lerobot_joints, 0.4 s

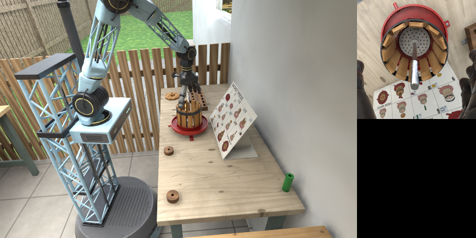R joints 3 22 39 120 -20 43 -21, 521 279 218, 1 2 -100, 34 94 2, 152, tips 0 -106 168, 30 100 173, 0 103 170, -30 99 173. Torso joints 508. Base. Camera 641 -891 829, -14 83 -54, 99 12 -6
{"j1.pos": 2.5, "j2.pos": 22.2, "j3.pos": 39.4, "j4.pos": 120.3, "j5.pos": -19.8, "j6.pos": 42.9, "j7.pos": -21.2, "grip.pos": 100, "thumb_x.pos": 0.0, "thumb_y.pos": -106.1, "thumb_z.pos": 167.8, "index_x.pos": 30.3, "index_y.pos": 99.7, "index_z.pos": 173.0, "middle_x.pos": 0.0, "middle_y.pos": 102.7, "middle_z.pos": 170.3, "ring_x.pos": -30.3, "ring_y.pos": 99.3, "ring_z.pos": 173.0, "t1.pos": 508.2, "forward.pos": 0.0, "left.pos": 0.0, "turn_left.pos": 0.0}

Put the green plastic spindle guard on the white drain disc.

{"j1.pos": 3.0, "j2.pos": 21.5, "j3.pos": 39.9, "j4.pos": 119.8, "j5.pos": -18.8, "j6.pos": 44.2, "j7.pos": -22.0, "grip.pos": 100, "thumb_x.pos": 0.0, "thumb_y.pos": -107.3, "thumb_z.pos": 166.6, "index_x.pos": 30.3, "index_y.pos": 104.2, "index_z.pos": 170.0, "middle_x.pos": 0.0, "middle_y.pos": 105.7, "middle_z.pos": 168.3, "ring_x.pos": -30.3, "ring_y.pos": 104.3, "ring_z.pos": 169.7, "t1.pos": 508.1, "forward.pos": 0.0, "left.pos": -0.1, "turn_left.pos": 0.0}
